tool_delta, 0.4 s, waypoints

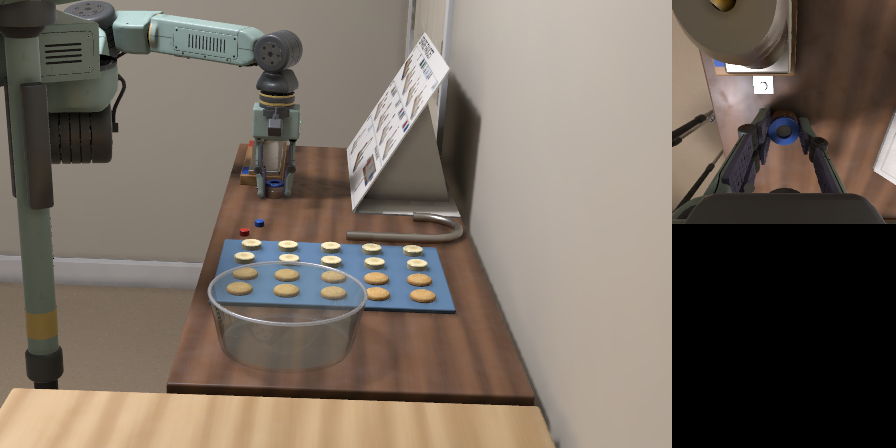R -87 536 1743, 0 100 0, 100 0 1, 34. Base. Camera 558, 2 33 94, 100 -5 0

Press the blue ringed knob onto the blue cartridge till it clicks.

R521495423500500500490
